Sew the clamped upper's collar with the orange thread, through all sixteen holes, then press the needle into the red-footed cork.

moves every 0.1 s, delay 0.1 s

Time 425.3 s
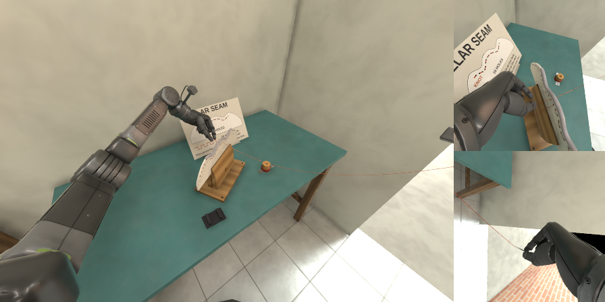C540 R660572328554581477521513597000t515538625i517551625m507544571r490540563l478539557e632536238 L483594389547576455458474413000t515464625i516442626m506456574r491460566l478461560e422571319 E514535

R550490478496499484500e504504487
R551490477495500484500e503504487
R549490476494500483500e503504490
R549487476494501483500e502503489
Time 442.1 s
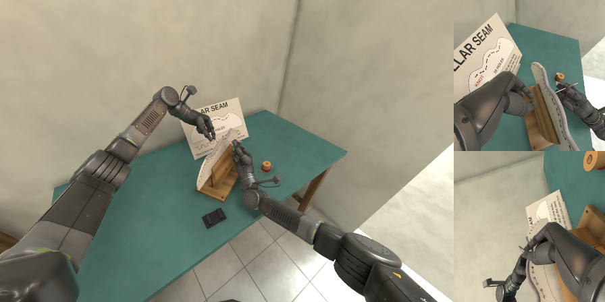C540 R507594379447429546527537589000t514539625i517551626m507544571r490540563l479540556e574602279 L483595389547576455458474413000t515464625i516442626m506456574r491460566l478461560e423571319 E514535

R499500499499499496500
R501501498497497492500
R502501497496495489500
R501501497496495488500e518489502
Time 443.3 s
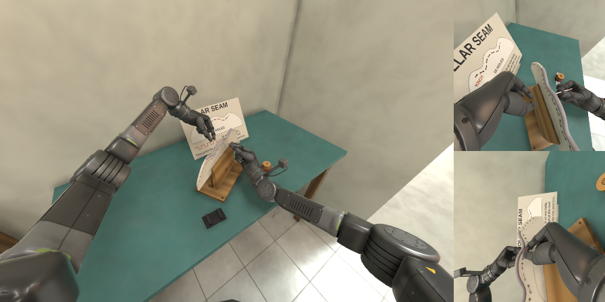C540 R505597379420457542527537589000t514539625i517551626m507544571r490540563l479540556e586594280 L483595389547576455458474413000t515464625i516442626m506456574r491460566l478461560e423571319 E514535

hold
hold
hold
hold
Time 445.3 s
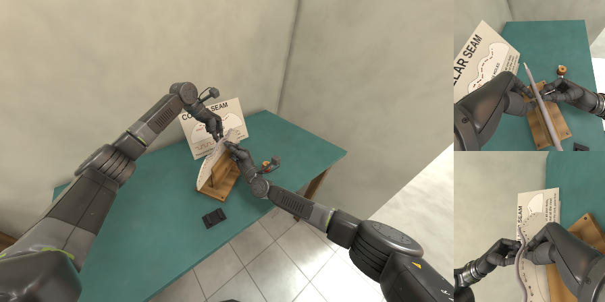C540 R500597381420458542527537589000t515538625i517551626m507544571r490540563l479540556e580594282 L491594385525589462458474413000t515464625i516442626m506456574r491460566l478461560e426568321 E514535

R500499499
hold
L502499498e499496501
Re500497502 Le500496501
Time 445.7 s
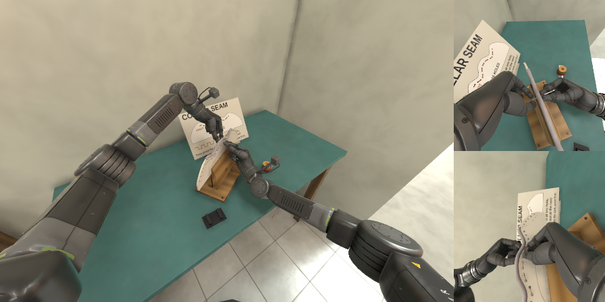C540 R500597381420458542527537589000t515538625i517551626m507544571r490540563l479540556e580594282 L491594385525589462458474413000t515464625i516442626m506456574r491460566l478461560e426568321 E514535

hold
L501498499
hold
hold
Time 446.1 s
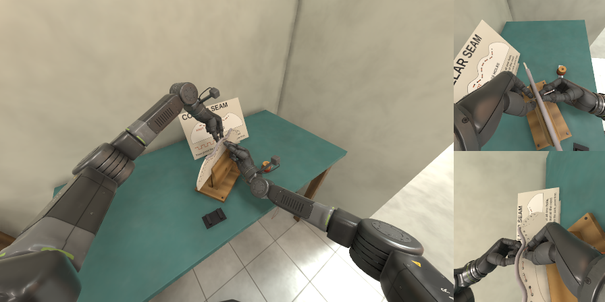C540 R500597381420458542527537589000t515538625i517551626m507544571r490540563l479540556e580593283 L491595385525589462458474413000t515464625i516442626m506456574r491460566l478461560e426568321 E514535

hold
hold
hold
hold
hold
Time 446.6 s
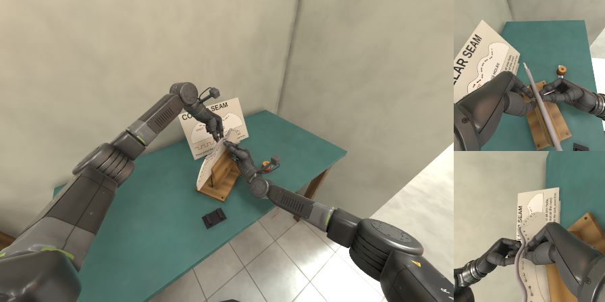C540 R500597381420458542527537589000t515538625i517551626m507544571r490540563l479540556e580593283 L491595385525589462458474413000t515464625i516442626m506456574r491460566l478461560e426568321 E514535

hold
hold
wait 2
Lt500494500i501507500
hold
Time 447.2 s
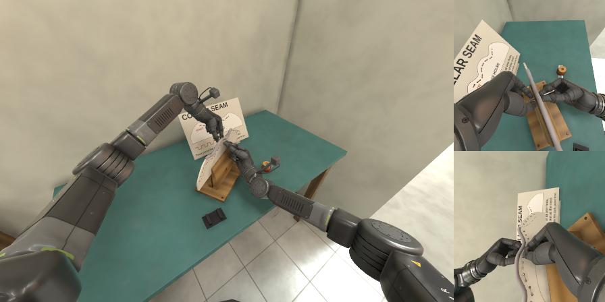C540 R500597381420458542527537589000t515538625i517551626m507544571r490540563l479540556e580593283 L491595385525589462458474413000t515464625i516442626m506456574r491460566l478461560e426568321 E514535

Lt500494500i501507499
Lt501496498i501506498m500500499l501500499
Lt501495498i501504499m500500498r500500498l501500498
Lm500500497
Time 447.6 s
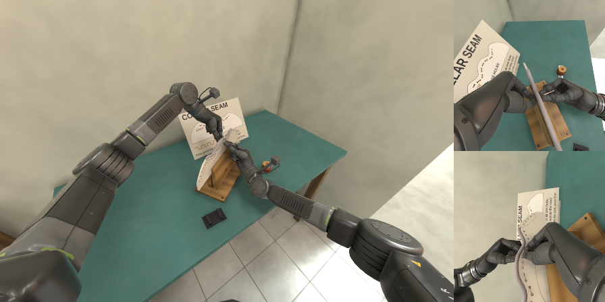C540 R500597381420458542527537589000t515538625i517551626m507544571r490540563l479540556e580593283 L491595385525589462458474413000t515461625i516447626m506456574r491460566l479461559e426568321 E514535

Ri500497499 Lt500496499r499500498l500500498
Rt500502499i499501500m500500501r500500501l500500501
Rt501498499i499506500m500500503r500500502l500500502
Rt501497499i499507500m500500504
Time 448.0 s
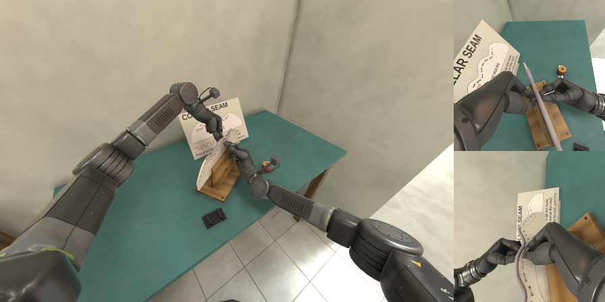C540 R500597381420458542527537589000t514538625i517551626m507544571r490540563l479540557e580593283 L491595385525589462458474413000t515461625i517447626m506456571r490460563l479461557e426568321 E514535

Ri499508499r500500502l500500502
Ri499509498l500499501
Ri500505500
Ri500501501
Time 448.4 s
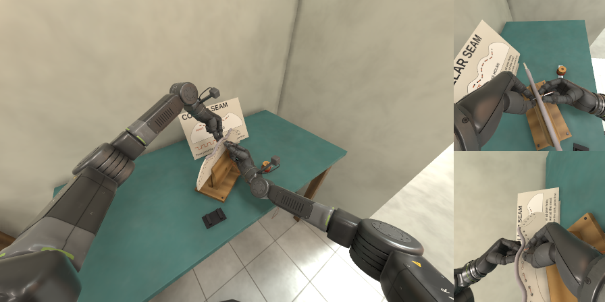C540 R500597381420458542527537589001t515535624i516558624m507544575r491540565l479540559e580593283 L491595385525589462458474413000t515460625i517447626m506456571r490460563l479461557e426568321 E514535

R502499497i500499501 L499499499502500500500
R506500495 L496499500504500500500
R508502494i500499500 L492499501508500499500
R509503493 L491500501511501498500
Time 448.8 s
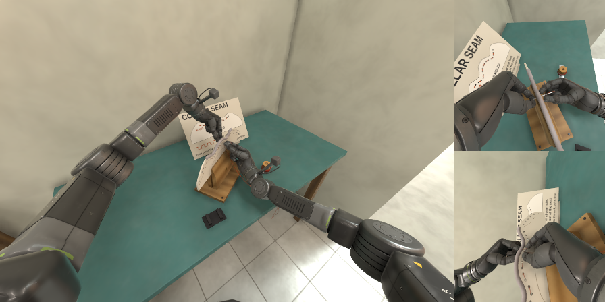C540 R500597381420458542527537589001t515535624i516559625m507544575r491540566l479539559e581593282 L490595386525590464458476412000t515460625i517447626m506456571r490460563l479461557e424568320 E514535

R508504492 L490501501514501498500
R507504492 L491501501514501498500
R506504494 L493501501512501498500
R505503496 L495501500509501498500
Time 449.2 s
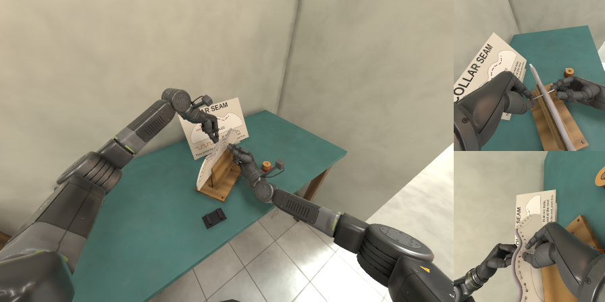C540 R503599378420458542527537589001t515535624i516559625m507544575r491540566l479539559e584594280 L487595387527594479457493410000t515460625i517447626m506456571r490460563l479461557e416572317 E514535

R503502497 L497500500506500499500t500498499i500502499
Lt500499500i500499500
R500499498 Lt500501500
Lt500501500i500497501
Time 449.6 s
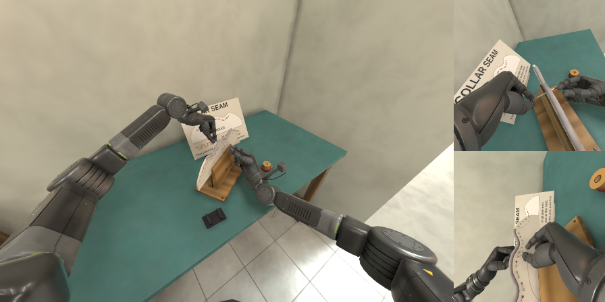C540 R505601377420458542527537589001t515535624i516558625m507544575r491540566l479539559e585595279 L485596388529595488457502410000t515462625i517448626m506456571r490460563l479461557e413574314 E514535

Lt500501500i499496501
Lt500502499i499495500
Lt500503499i499494499m500500501r500500501l500500501
Lt500502499m500500502r500500502l500500502
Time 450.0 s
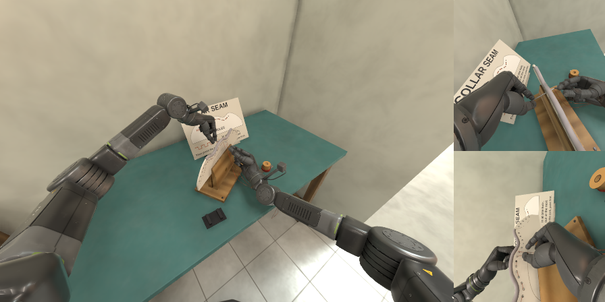C540 R504601377420458542527537589001t515535624i516558625m507544575r491540566l479539559e585595279 L485596388529595488457502410000t515464625i517446626m506456571r490460563l479461557e413574314 E514535

Li499496499m500500503
Lr500500502
L505498497502500503500t500499500
L511497494504500509500l501500501
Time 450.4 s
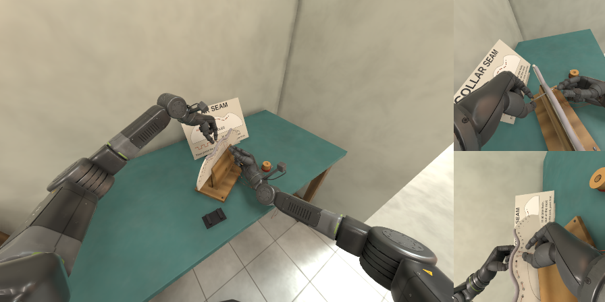C540 R504601377420458542527537589001t515535624i516558625m507544575r491540566l479539559e585595279 L485596388529595488457502410002t515465624i516441625m507456574r490460565l478461559e413574314 E514535

L516495491506500513500i500501500
L516494491507500512500
L513496493505500510500
L508497495503500507500
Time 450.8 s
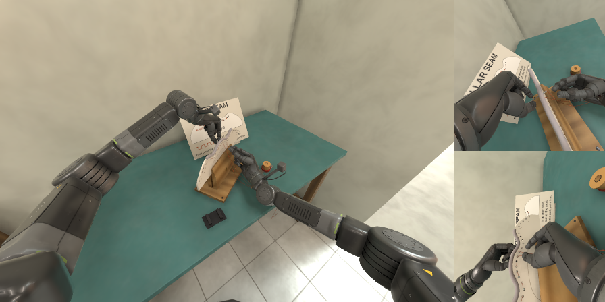C540 R504601377420458542527537589001t515535624i516558625m507544575r491540566l479539559e585595279 L489595386515599494456502410001t515465624i516442626m507456574r490460566l479461560e415572316 E514535

L505498497502499504500
hold
hold
hold
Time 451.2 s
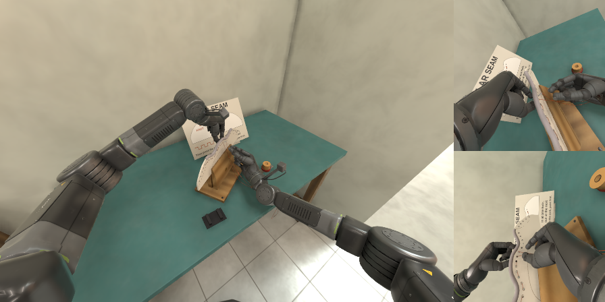C540 R504601377420458542527537589001t515535624i516558625m507544575r491540566l479539559e585595279 L491595385509600498457502410000t515465624i516442626m507456574r490460566l479461560e418571318 E514535

hold
hold
hold
hold
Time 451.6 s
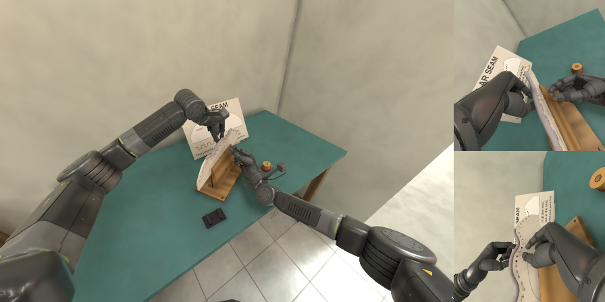C540 R504601377420458542527537589001t515535624i516558625m507544575r491540566l479539559e585595280 L491595385509600498457502410000t515465624i516442626m507456574r490460566l479461560e418571318 E514535

hold
hold
hold
hold
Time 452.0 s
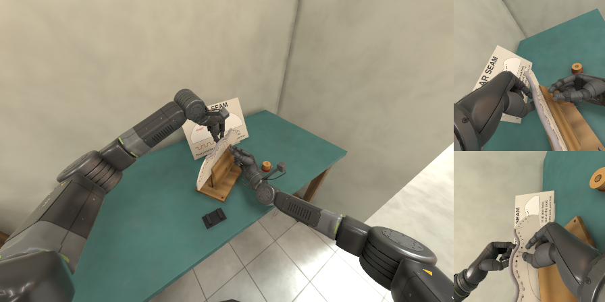C540 R504601377420458542527537589001t515535624i516558625m507544575r491540566l479539559e585595280 L491595385509600498457502410000t515465624i516442626m507456574r490460566l479461560e418571318 E514535

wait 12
Lt500496500i500505500
hold
Lt500496500i501506500
Lt500496500i500504499
L500499499t501500500i500502499
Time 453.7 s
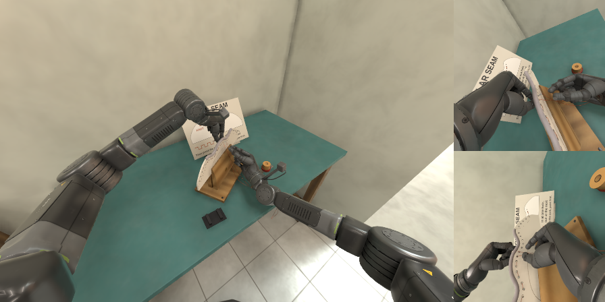C540 R504601377420458542527537589001t515535624i516558625m507544575r491540566l479539559e585595279 L491595385509600498457502410000t515461624i516446626m507456574r490460566l479461560e418571318 E514535

L498499500t501498499i501504499m500500499r500500499l500500499
R504497500500499499500 L495500501m500500498r500499498l500500498
R511493501500498497500 L492500502t500496499m500500497r500500497
R516490504499496493500 L491501504r500499498l500500498
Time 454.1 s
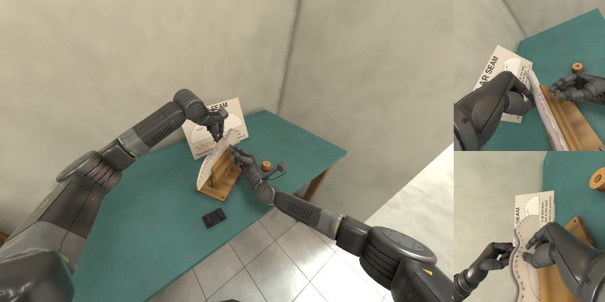C540 R505601377420458542527537589001t515535624i516558625m507544575r491540566l479539559e585595280 L490595386509600498457502410000t516461624i517447626m507456573r490460565l479461559e417571317 E514535

R513489506498493487500e518474507 L489501505r500500498
R508488507497491484500e515468510 L485501506m500500499
R504490505497490482500 L478501507
R502493502496491482500 L469501504500500501500
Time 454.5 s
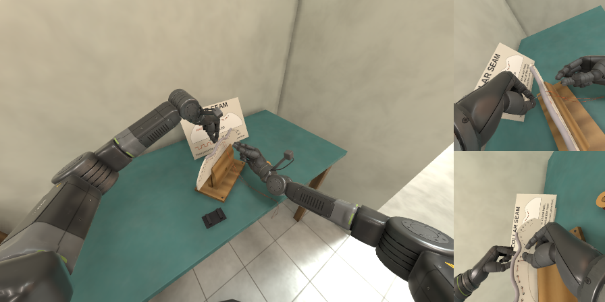C540 R509597380411471536525535590001t515535624i516558625m507544575r491540566l479539559e592586281 L486596388509600498457502410000t515461624i517447626m507456571r490460563l478461557e415571316 E514535

R501496500496492481500 L457502497499500502500
R501496498497492481500 L449503490498499503500
R501496498497492481500 L444504486498499504500e464494479
R501496498496493481500 L443505485498499505500
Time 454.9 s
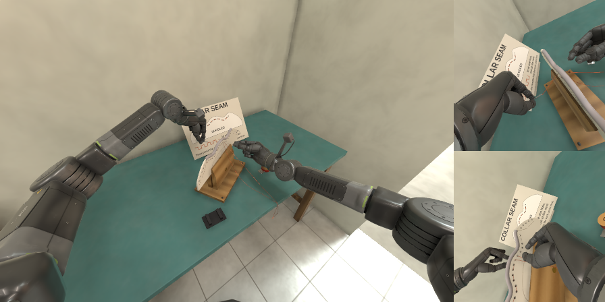C540 R509597380403497526523534591001t515535624i516558625m507544575r491540566l479539559e595574284 L470597388507600497457500410000t515461624i517447626m507456570r490460563l478461557e405571311 E514535

R501495499496493481500 L442503485498498506500
R501495499495494481500 L443503484498498506500
R500496500495495481500 L444502483498498506500
R500493500495495481500 L445501483498498507500
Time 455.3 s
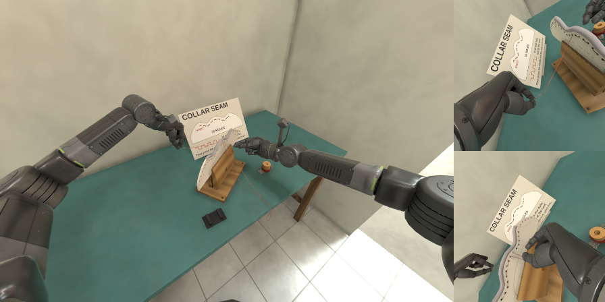C540 R510597380404523516523533591001t515535624i516558625m507544575r491540566l479539559e595561288 L446599382499600494460494409000t515461624i517447626m507456570r490460563l478461557e392568301 E514535

R500494500495496480500 L445501482498497508500
R500494500494497480500 L445500481498497509500
R499494500494499480500 L445499480498497509500
R498496499494500481500 L445498479498497509500
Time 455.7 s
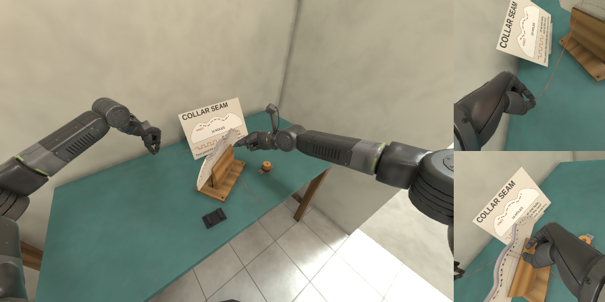C540 R510596380413549508527533590001t515535624i516558625m507544575r491540566l479539559e590549291 L424600375489599491464488407000t515461624i517447626m507456570r490460563l478461557e382564291 E514535

R498497499495502482500 L446498479498497510500
R499497499495503484500 L446497478498498510500
R499497499496503487500 L446496477498498510500
R500498499498503491500 L447495477498497511500
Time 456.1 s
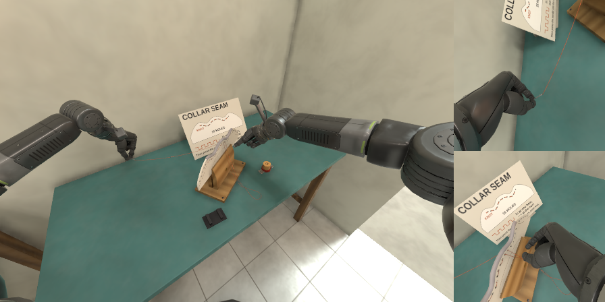C540 R510596380428569505537532587001t515535624i516558625m507544575r491540566l479539559e581539293 L401600367477597488469481407000t515461624i517447626m507456570r490460563l478461557e374559279 E514535

L448494476497497511500
L449493475497497511500
L448492475497497511500
L449491474497497512500
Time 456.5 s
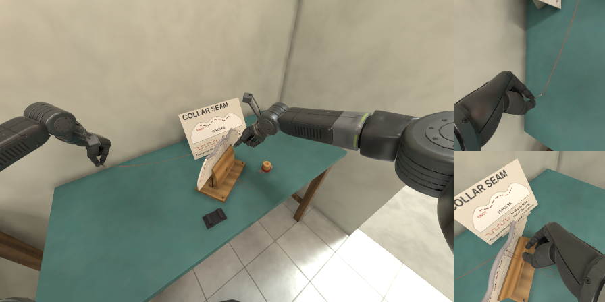C540 R510596380434575505542531586001t515535624i516558625m507544575r491540566l479539559e578536294 L380598358464592484476474406000t515461624i517447626m507456570r490460563l478461557e370552269 E514535

L449490474497497512500e495487478
L449489473497497512500e496489478
Re497497500 L450488472496497512500
L450486471496497512500
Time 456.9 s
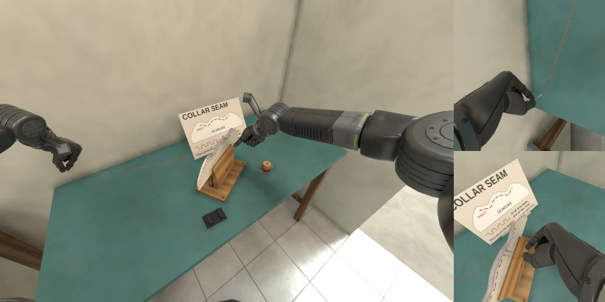C540 R510596380434575505542531586001t515535624i516558625m507544575r491540566l479539559e578536294 L358594347451584478485467407000t515461624i517447626m507456570r490460563l478461557e368546259 E514535

L452486471496497512500
L452485471496497512500
L452484471496498513500
L453483470496498513500
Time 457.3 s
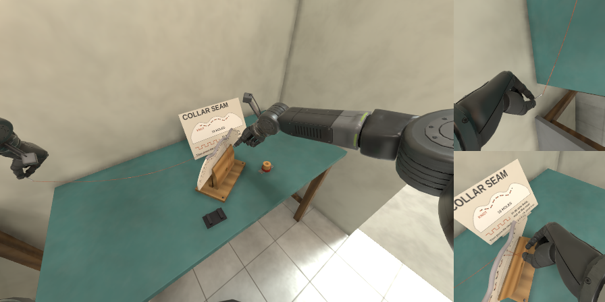C540 R510596381434575505541531586001t515535624i516558625m507544575r491540566l479539559e577535294 L338589336439574472495460408000t515461624i517447626m507456570r490460563l478461557e367541251 E514535

L453482469495497513500
L454481469495497512500
L454481468495497513500e502492486
L456480468494498513500e502493487
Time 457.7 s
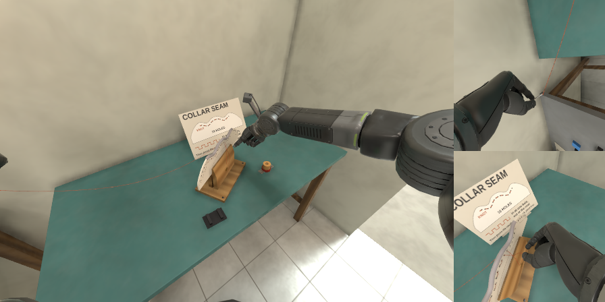C540 R510596381434575505541531586001t515535624i516558625m507544575r491540566l479539559e577535294 L318582324428560465505454411000t515461624i517447626m507456570r490460563l478461557e368536244 E514535

L457480467494498513500e502493490
L457479467494497513500e502492491
L457478466493497513500
L458476466493498513500
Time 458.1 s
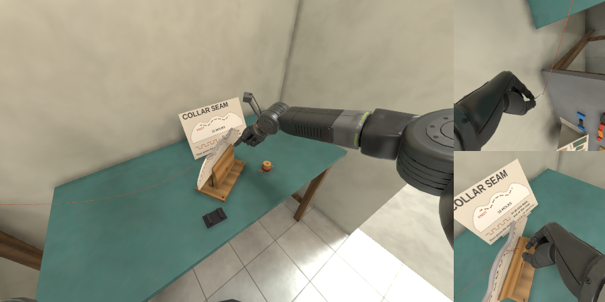C540 R510596380434575505541531586001t515535624i516558625m507544575r491540566l479539559e578535294 L300574311420543458517449416000t515461624i517447626m507456570r490460563l478461557e369532239 E514535

L460477465493498513500
L460475465494498513500
R501499499 L461475465494498512500
L462474464495497512500
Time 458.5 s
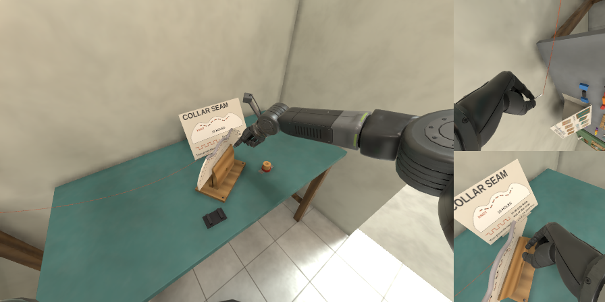C540 R510596381434575505541531586001t515535624i516558625m507544575r491540566l479539559e578536294 L283565297416525452529445421000t515461624i517447626m507456570r490460563l478461557e370529237 E514535

L465476465495498512500
L470478468496498510500
L477482474497499508500
L485487482499499505500
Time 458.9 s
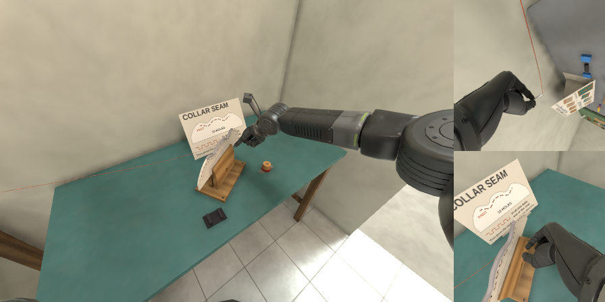C540 R510596381434575505541531586001t515535624i516558625m507544575r491540566l479539559e578535294 L268555283415508448540445426000t515461624i517447626m507456570r490460563l478461557e370528235 E514535

hold
L500497498500500501500
hold
L501499500
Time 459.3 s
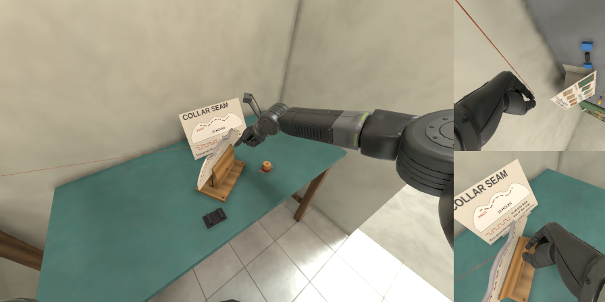C540 R510596381434575505541531586001t515535624i516558625m507544575r491540566l479539559e578535294 L264552279415504447543447427000t515461624i517447626m507456570r490460563l478461557e371527234 E514535

hold
hold
hold
R502500500 L502499501
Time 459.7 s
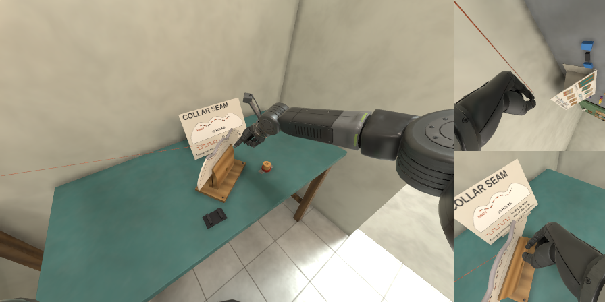C540 R510596381434575505542531586001t515535624i516558625m507544575r491540566l479539559e578535294 L264552279415504447543447427000t515461624i517447626m507456570r490460563l478461557e371527234 E514535

hold
L501499501
hold
hold
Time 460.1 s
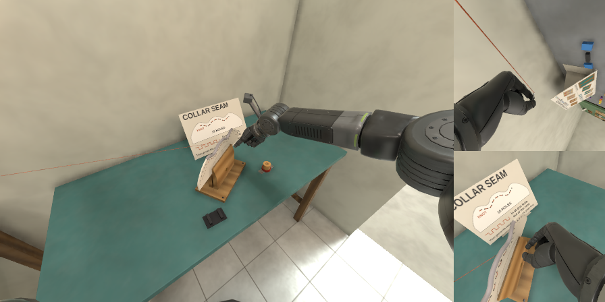C540 R510596381434575505541531586001t515535624i516558625m507544575r491540566l479539559e578536294 L264552279415504447543446427000t515461624i517447626m507456570r490460563l478461557e370528235 E514535

hold
hold
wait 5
L510500506502498497500
L520502514505497494500
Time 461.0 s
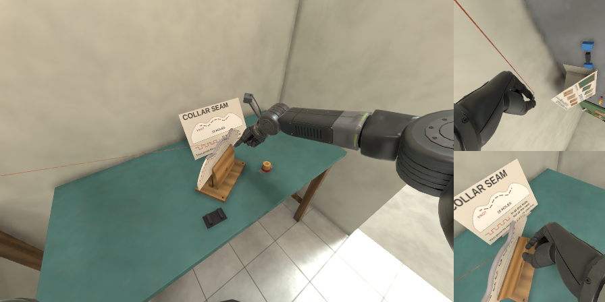C540 R510596381434575505541531586001t515535624i516558625m507544575r491540566l479539559e578536294 L264552280415504447543446427000t515461624i517447626m507456570r490460563l478461557e370528235 E514535

L532504524507495491500
L539505529509494489500
L545506533510494487500
L546507534510494487500
